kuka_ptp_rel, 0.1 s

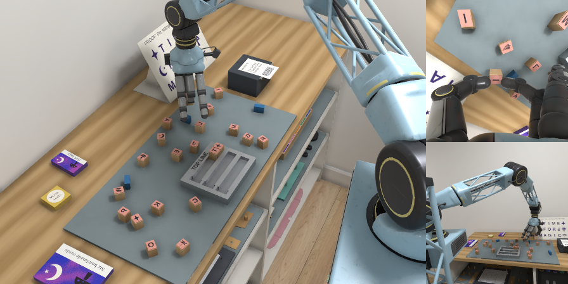R joints 55 69 29 67 -31 56 -144, 696 -521 71, -4 7 -100, -52 85 8, 18, tips 0 -24 158, 30 114 166, 0 17 160, -30 109 169. Torso joints 662. Base. Camera 199 599 996, 26 -69 -67, -94 -35 0

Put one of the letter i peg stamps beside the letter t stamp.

PTP_REL {A1 0.07, A2 -2.32, A3 -1.29, A4 4.13, A5 2.28, A6 -2.98, A7 7.94}
GRIP(3.8)
SET_ring({ring_x 0.0, ring_y -1.3, ring_z 0.9})
